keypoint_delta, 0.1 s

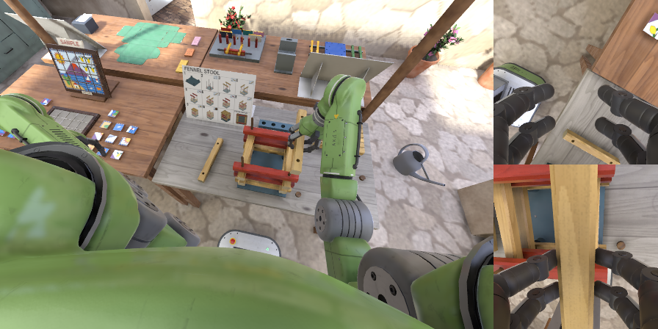R 196 568 365, -18 98 4, 96 19 -20, 27, tips 18 -20 146, 18 23 146, -18 23 146, -18 -20 145. L -540 574 294, -1 100 0, -27 0 96, 41, tips 19 28 146, 18 -29 147, -18 -29 146, -18 29 146. Base. Camera 911, 0 90 44, 100 0 0

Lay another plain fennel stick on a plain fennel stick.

R499503500516504497489498503t500530485i500455474m500455473r500541477 L500500500500500499500500499i500500500r500500500 B500500500
